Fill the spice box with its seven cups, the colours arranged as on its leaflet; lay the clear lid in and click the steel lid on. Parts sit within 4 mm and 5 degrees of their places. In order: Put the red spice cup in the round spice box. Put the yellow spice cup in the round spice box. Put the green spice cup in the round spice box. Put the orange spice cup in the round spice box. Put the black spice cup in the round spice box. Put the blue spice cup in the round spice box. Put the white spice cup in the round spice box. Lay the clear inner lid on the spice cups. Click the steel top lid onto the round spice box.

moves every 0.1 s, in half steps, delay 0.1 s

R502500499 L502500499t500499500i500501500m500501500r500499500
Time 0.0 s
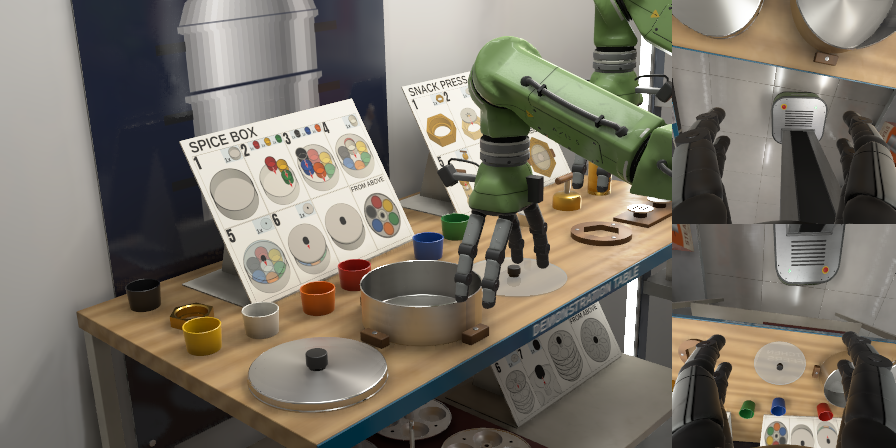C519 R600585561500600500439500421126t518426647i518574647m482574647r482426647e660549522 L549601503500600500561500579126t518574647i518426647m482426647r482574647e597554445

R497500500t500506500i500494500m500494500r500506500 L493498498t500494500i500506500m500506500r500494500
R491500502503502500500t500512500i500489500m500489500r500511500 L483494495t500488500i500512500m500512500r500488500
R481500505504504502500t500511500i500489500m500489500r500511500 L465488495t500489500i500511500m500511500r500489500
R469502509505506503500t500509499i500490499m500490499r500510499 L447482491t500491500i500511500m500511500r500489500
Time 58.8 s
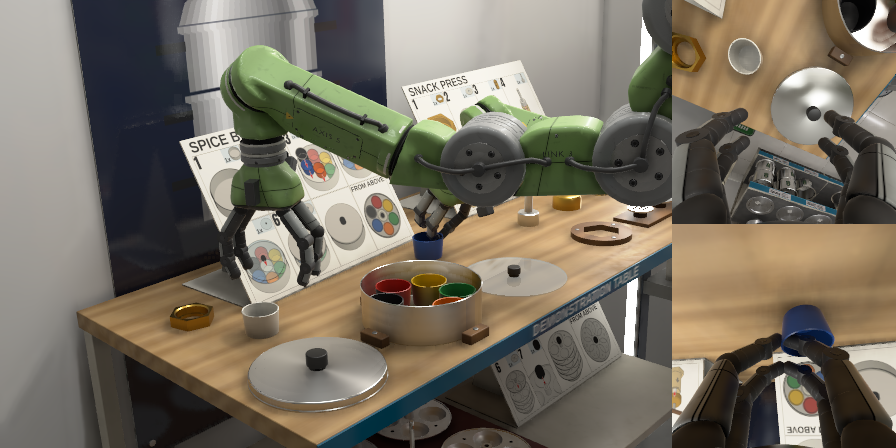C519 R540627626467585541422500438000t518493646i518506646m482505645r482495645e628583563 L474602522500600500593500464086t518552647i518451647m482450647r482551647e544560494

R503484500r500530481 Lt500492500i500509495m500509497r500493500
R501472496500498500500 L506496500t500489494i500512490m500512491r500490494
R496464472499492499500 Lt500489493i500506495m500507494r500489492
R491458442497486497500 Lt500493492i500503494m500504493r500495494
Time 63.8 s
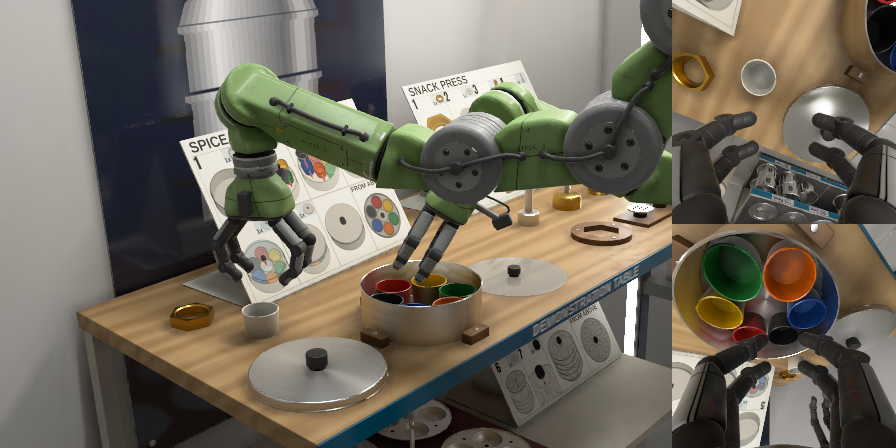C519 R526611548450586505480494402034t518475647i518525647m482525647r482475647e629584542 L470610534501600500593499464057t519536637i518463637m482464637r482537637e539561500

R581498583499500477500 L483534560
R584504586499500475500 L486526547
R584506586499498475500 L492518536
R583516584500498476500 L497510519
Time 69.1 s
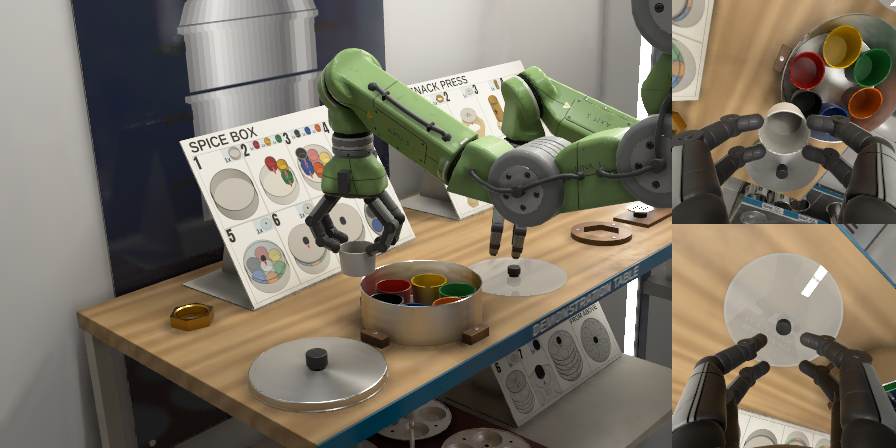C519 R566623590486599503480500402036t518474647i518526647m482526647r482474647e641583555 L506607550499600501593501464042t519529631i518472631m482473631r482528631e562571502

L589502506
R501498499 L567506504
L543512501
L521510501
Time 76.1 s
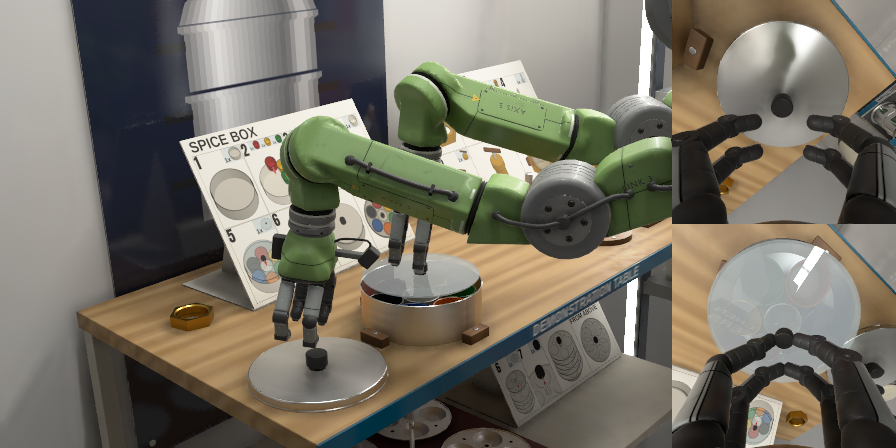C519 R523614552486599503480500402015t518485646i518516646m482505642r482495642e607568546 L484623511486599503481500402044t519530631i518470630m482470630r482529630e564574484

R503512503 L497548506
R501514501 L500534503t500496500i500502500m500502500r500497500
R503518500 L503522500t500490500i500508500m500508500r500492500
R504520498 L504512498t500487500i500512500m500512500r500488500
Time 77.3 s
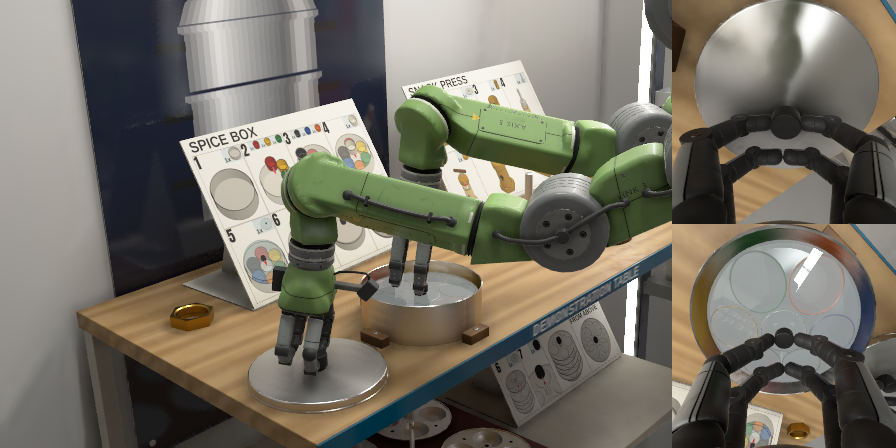C519 R522622552486599503480500402021t518482646i518519646m482508643r482492643e608570546 L483633511486599503481500402025t518522629i518481629m482490625r482509625e565578484

Rt500493500i500508500m500513502r500487502 Lm500500502
R503500500t500495500i500505500m500513503r500487503
Rm500510502r500490502
Lt501494498i500509497m500499501r500501501
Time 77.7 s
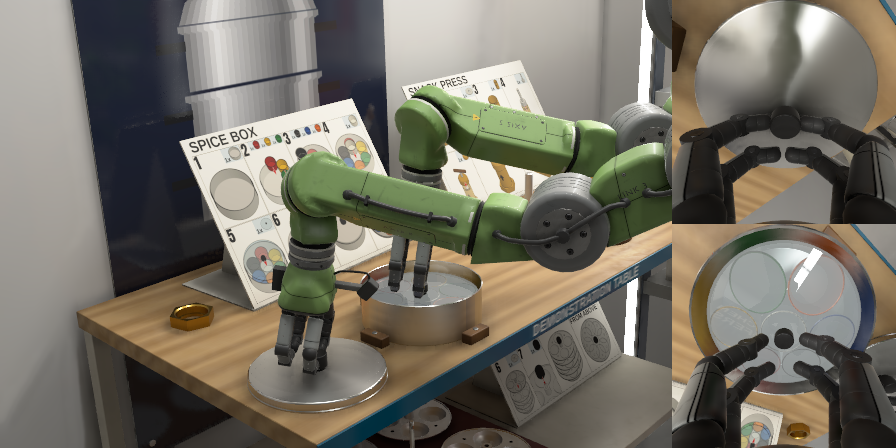C519 R522622552486599503480500402033t518476646i518525646m482521646r482479646e608570546 L483633511486599503481500402024t518521630i518481630m482490627r482509627e565578484

R503496500m500503501r500497501 L501496501t501495498i500508497
R503484500r500498501 L503484500t500495498
R504472501 L506466503m500499500r500501500
R512456505m500501500 L515440514500502500500m500499500
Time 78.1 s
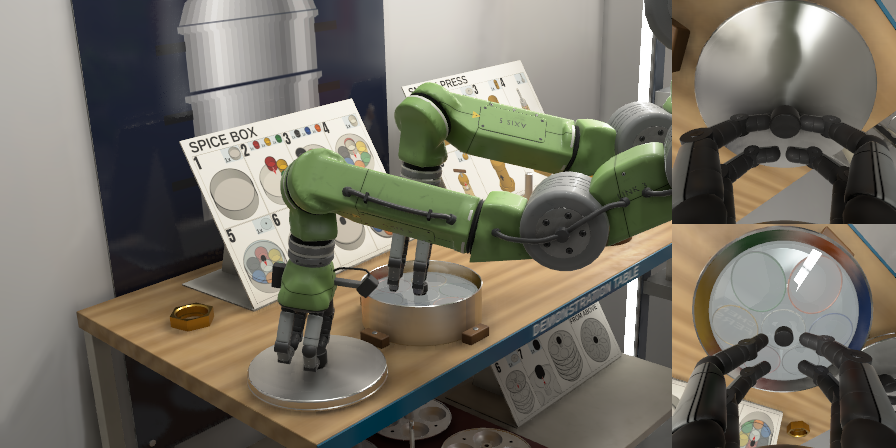C519 R522619552486599503480500402034t518476646i518525646m482524647r482475647e607570546 L483630512486599503481501402025t518521630i518480630m482489628r482510627e565577484

R523446513 L528420526500504500500
R551454533 L544412541499506499500t500494497i500510496m500501499r500499499
R577470552 L558418556499506499500t500493496i499511495m500503498r500497498
R590478561500500500500 L574448576499508499500t500491496i499513494m500504498r500496498
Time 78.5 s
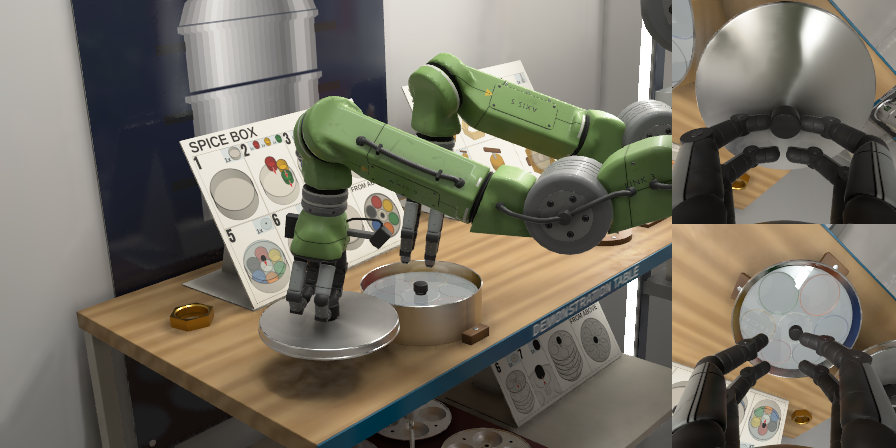C519 R532610559485599503480500402034t518476646i518525646m482525647r482475647e614572548 L491613520486599504477500403024t518521630i518481630m482489627r482510626e568572487

R590478564 L586480590499512499500i499514494m500505498r500495498
R589480563 L590496594500512500500t500490495i499516492m500505498r500495498
R586480560e529504510 L590500591501512499500i499515493m500503499r500497499e530500517
R582480556 L587500586501510499500t501491496i499514493m500501500r500499500
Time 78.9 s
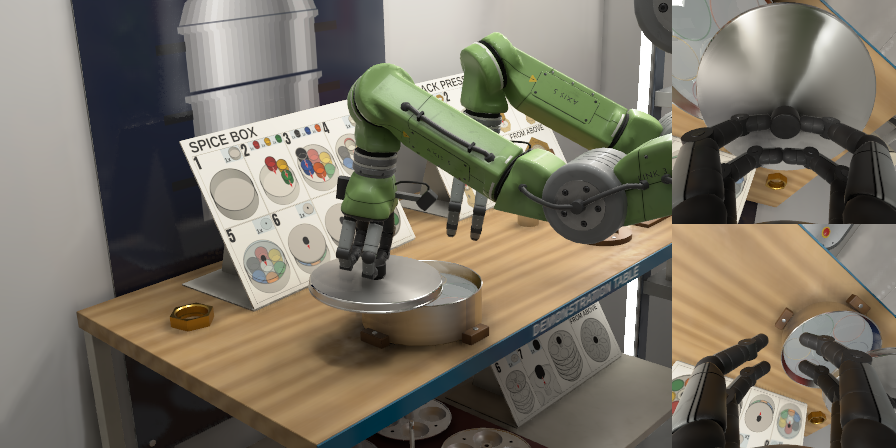C519 R551605572485599503481500402034t518476646i518525646m482525647r482475647e628575552 L510610540486599504469500405024t518521630i518481630m482493625r482506625e575572490

R576484551 L577500576501510499500i499513494
R563486541 L556510554t500492496i499513494m500499500r500501500
R545490531 L532518533501504499500i499512494
R526494516 L515516514t500493496i499511494m500499500r500501500
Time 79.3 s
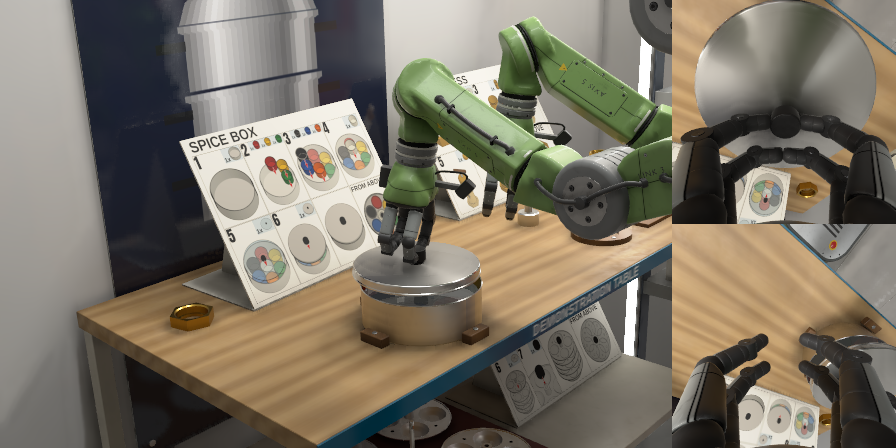C519 R563602581485599503480500402034t518476646i518525646m482525647r482475647e635576554 L522612552487599505465500407024t518521631i518481630m482492626r482507626e578573493

R512498505 L504508504i499511495
Li499511495
Li499511494
Li499512494
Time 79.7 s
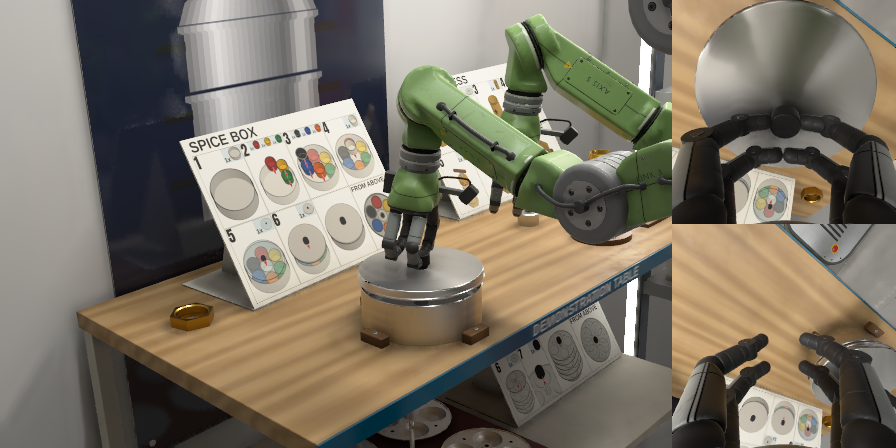C519 R565602582486599503481500402034t518476646i518525646m482525647r482475647e637575554 L522614553487599505464500407024t519521630i518481630m482491626r482507626e578574493

hold
L503498497
L503502497
L504506498
L504510498
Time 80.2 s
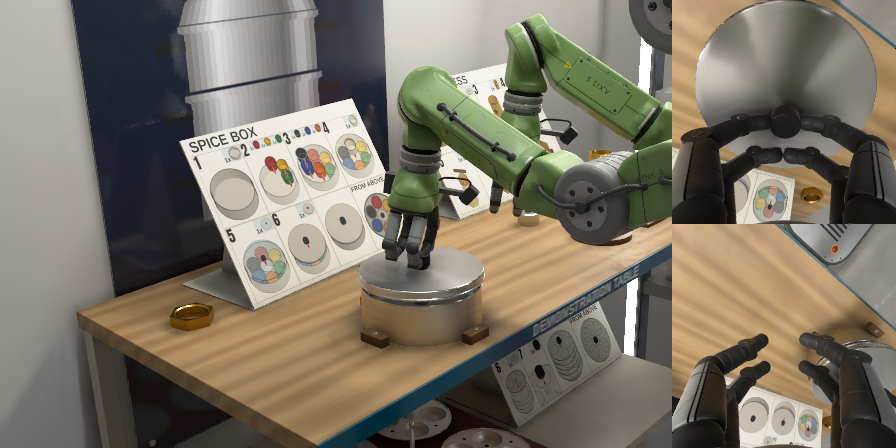C519 R565602582486599503480500402034t518476646i518525646m482525647r482475647e637575554 L522615553487599505464500407024t519521630i518481630m482491626r482507626e579574493

L501514499
L501514499
L503512500
L503512500
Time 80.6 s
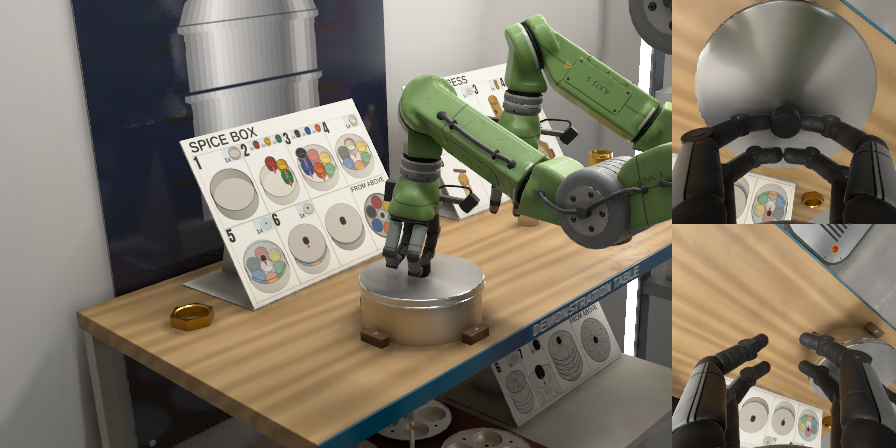C519 R565602582486599503480500402034t518476646i518525646m482525647r482475647e637575554 L523618553487599505464500407024t519521630i518481630m482491626r482507626e579576493

L501512499
L503512497
L503514497t500492497i499512495m500501500r500499500
L503518497t500491497i499513495m500502499r500498499
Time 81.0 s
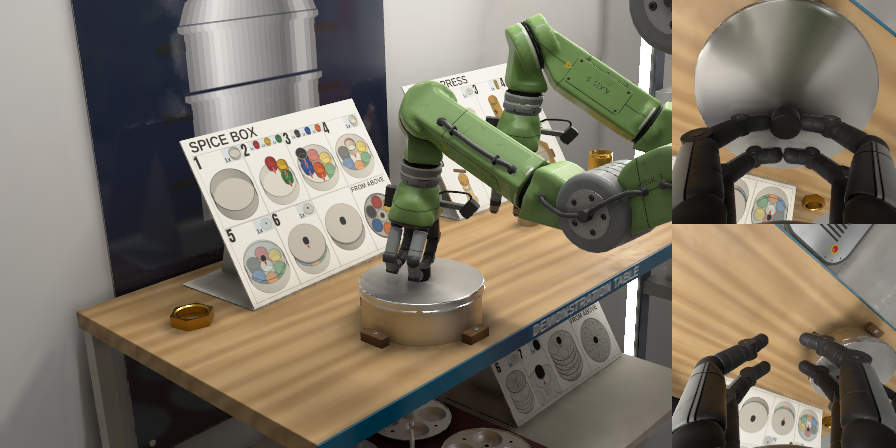C519 R565602582486599503480500402034t518476646i518525646m482525647r482475647e637575554 L523620553487599506464501407024t519521629i518481630m482491626r482507626e579577493

L503520497i499514495
Li499514495m500502499r500498499
Li499514495m500502499
Lt499490497i499514495r500498499
Li499514495
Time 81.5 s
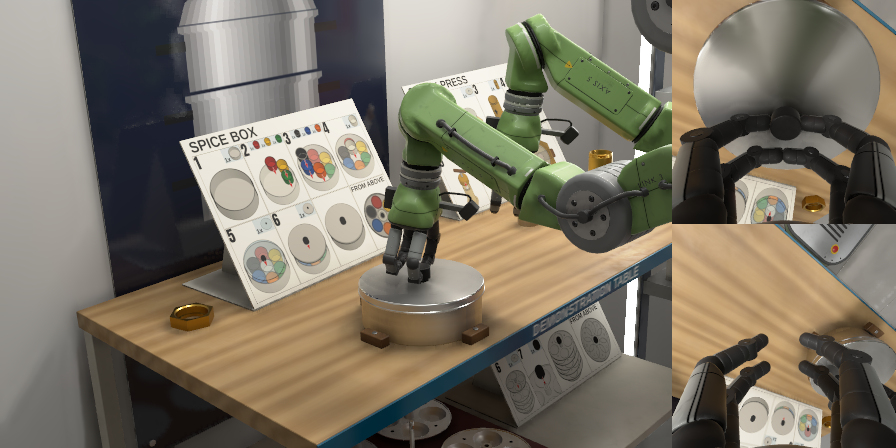C519 R565602582486599503480500402034t518476646i518525646m482525647r482475647e637575554 L522620553487599506464501407024t518521629i518481629m482493626r482506625e579577493

Lt500491498i499513496m500501500r500499500
Lt500493498i499510497m500498501r500502501
Lt500494499i499508498m500496502r500504502
L503512497t500495499i499507499m500495502r500505502
L503508497t500496500i499506499
L503502497i499505499m500497501r500503501
L503500497t500497500i499505499m500497501r500503501
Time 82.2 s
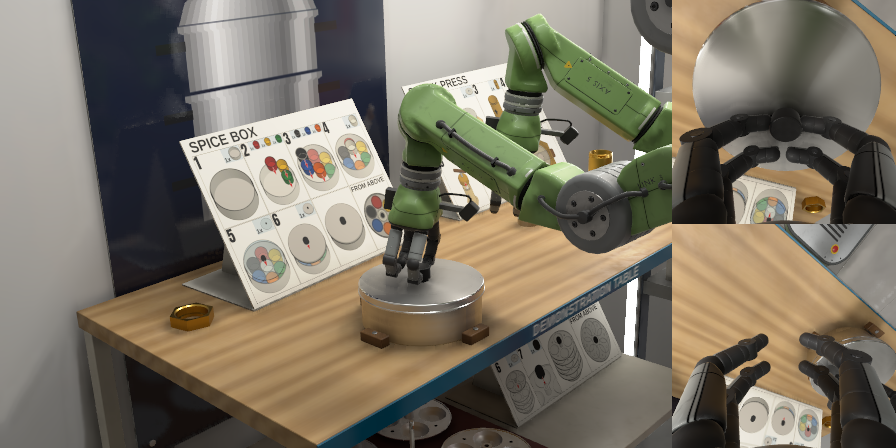C519 R565602582486599503480500402034t518476646i518525646m482525647r482475647e637575554 L523620553487599505464501407025t518521629i518481629m482488628r482511627e579577493

L503498497i499504499
L503496497i499504499r500502501
L503494497i499504499
L501492499i499504499m500499501
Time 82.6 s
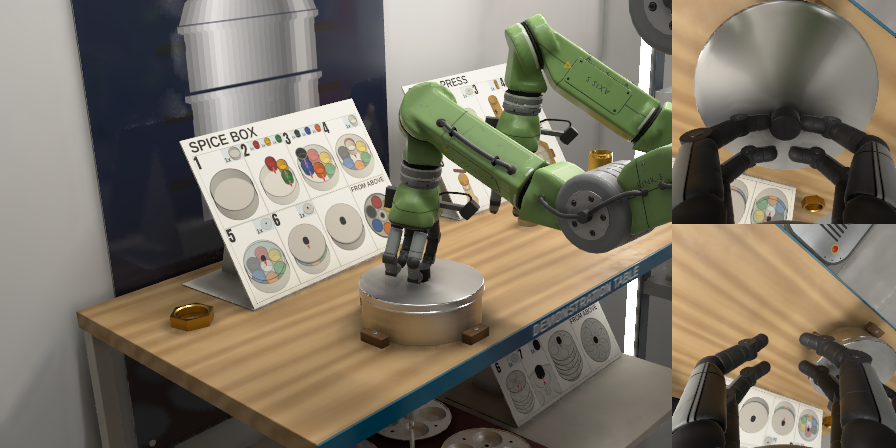C519 R565602582486599503480500402034t518476646i518525646m482525647r482475647e637575554 L523620553487599505464500407025t518522630i518480630m482486628r482513628e579577493

L503490500i499505498
L503490500i498505498
L503490500i498505498
L501490499i498505498
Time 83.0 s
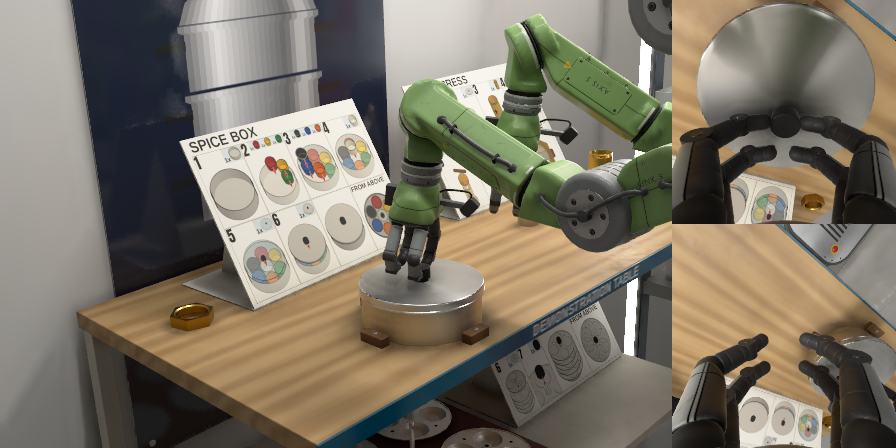C519 R565602582486599503480500402034t518476646i518525646m482525647r482475647e637575554 L523619553487599505464500407025t518522631i518480631m482485629r482514629e579576493

L501492499i498504498
Li498505498
Li498505498
Li498505498
Li498505498
Li498505497
Lt500498499i499504498
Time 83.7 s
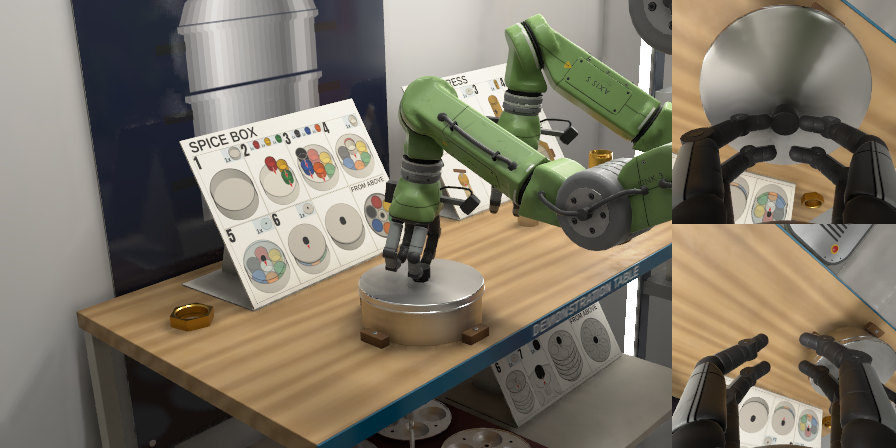C519 R565602582486599503480500402034t518476646i518525646m482525647r482475647e637575554 L523618553487599505464500407025t518521631i518480631m482485629r482514629e579576493

Lt500499500i500501499
L501496499t500501500i500499500
Lt500501500i500499500m500498500r500502500
Lt500502499i500498500m500497500r500503500
Lt500503500i500497500m500497500r500503500
Lt500505500i500495500m500493501r500508501
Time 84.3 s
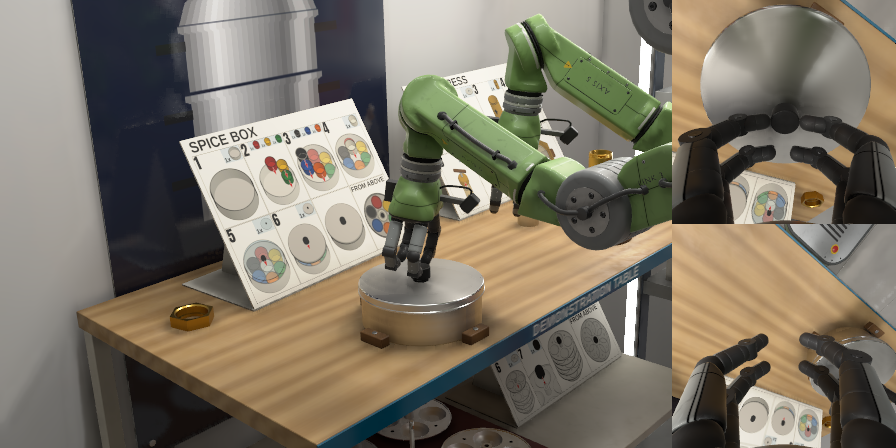C519 R565602582486599503480500402034t518476646i518525646m482525647r482475647e637575554 L523617553487599505464500407029t518523631i518478632m482483629r482516629e579576493

Lt500506500i500493499m500489501r500512501
hold
Lt500502500r500507501
Li500499500
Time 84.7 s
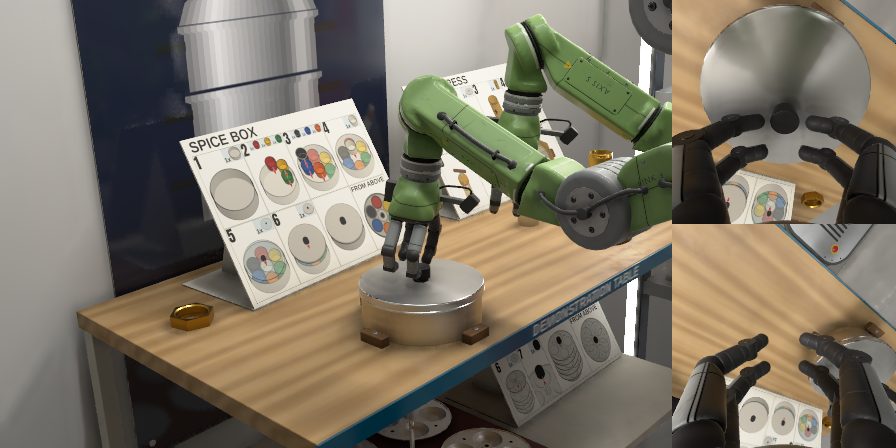C519 R565602582486599503480500402034t518476646i518525646m482525647r482475647e637575554 L523617553487599505464500407042t518529631i518471631m482473630r482527630e579576493

hold
L503496500
L503488500
L501476499
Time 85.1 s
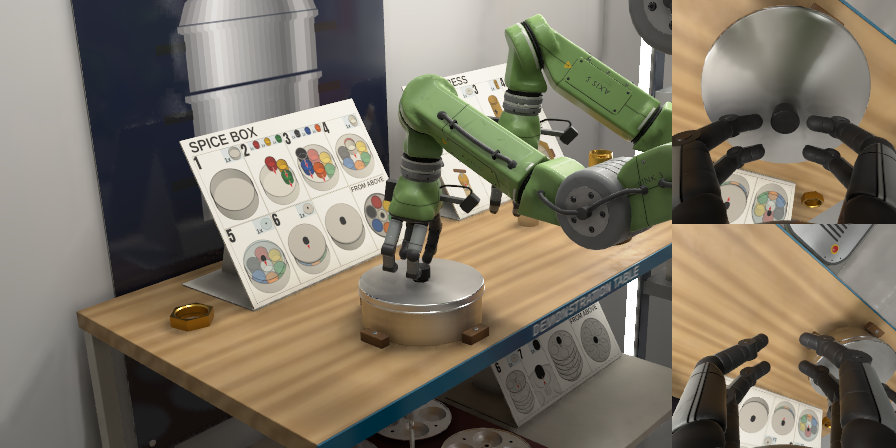C519 R565602582486599503480500402034t518476646i518525646m482525647r482475647e637575554 L523616553487599505464500407043t518530631i518471631m482472630r482529630e579575493

L501456499
L500442494
L486452468
L472472439
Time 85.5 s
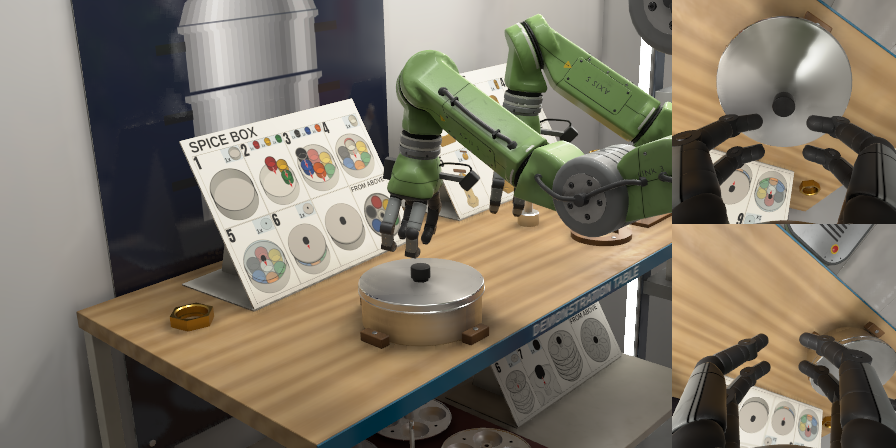C519 R565602582486599503480500402034t518476646i518525646m482525647r482475647e637575554 L522607552487599506464501407043t518530631i518471631m482472630r482529630e578572494

L463484422
L461490418
L461492415
L461492415
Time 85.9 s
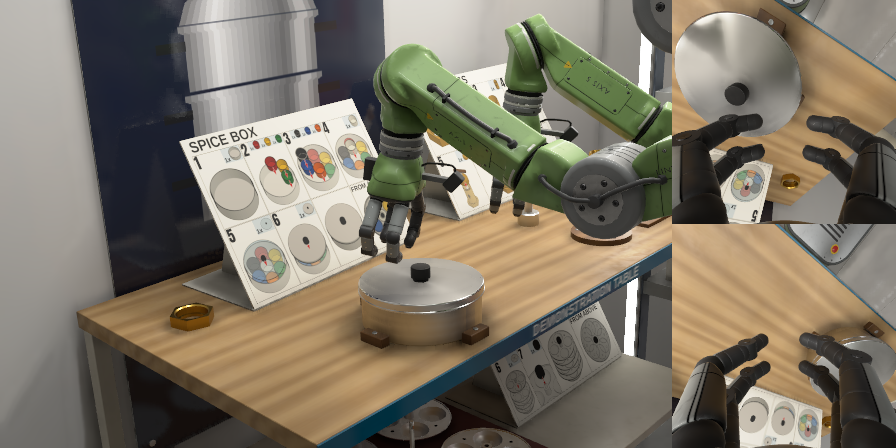C519 R565602582486599503480500402034t518476646i518525646m482525647r482475647e637575554 L513604533487599506464501407043t518530631i518471631m482472630r482529630e579570486

L464494421e499490480
L469494431e499488483
L475494444
L483494460
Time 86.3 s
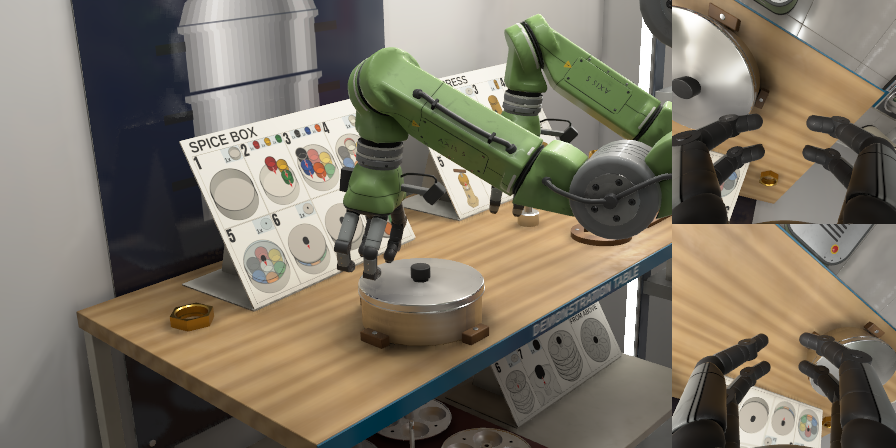C519 R565602582486599503480500402034t518476646i518525646m482525647r482475647e638575554 L505603518487599506464501407043t518530631i518471631m482472630r482529630e578568482

L491496478
L497498492
hold
hold
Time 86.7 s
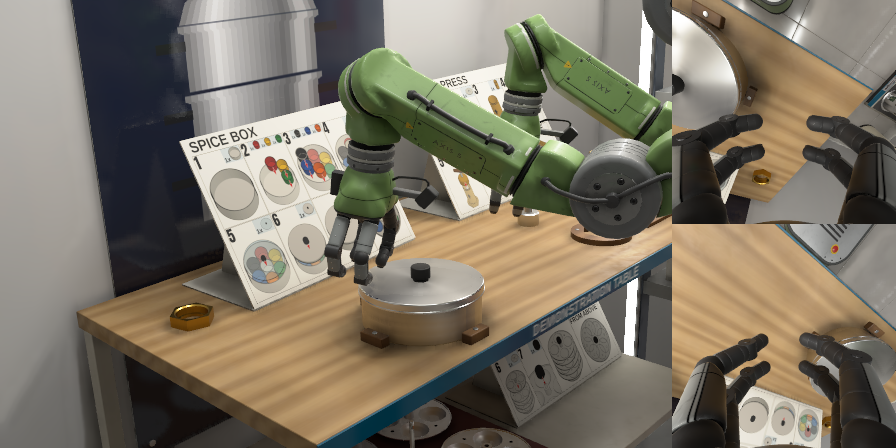C519 R565602582486599503480500402034t518476646i518525646m482525647r482475647e637575554 L504603515487599506464501407043t518530631i518471631m482472630r482529630e578568482

hold
hold
hold
hold
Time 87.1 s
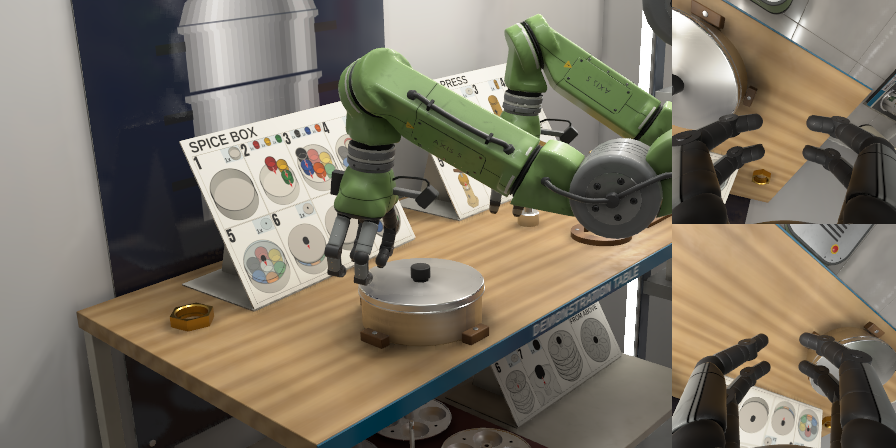C519 R565602582486599503480500402034t518476646i518525646m482525647r482475647e637575554 L504603515487599505464500407043t518530631i518471631m482472630r482529630e578568482

hold
hold
hold
hold
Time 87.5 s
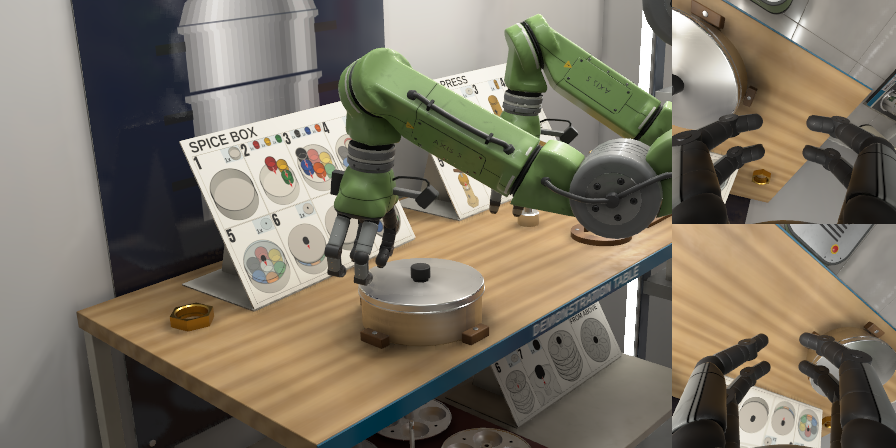C519 R565602582486599503480500402034t518476646i518525646m482525647r482475647e637575554 L504603515487599505464500407043t518530631i518471631m482472630r482529630e578568482

done
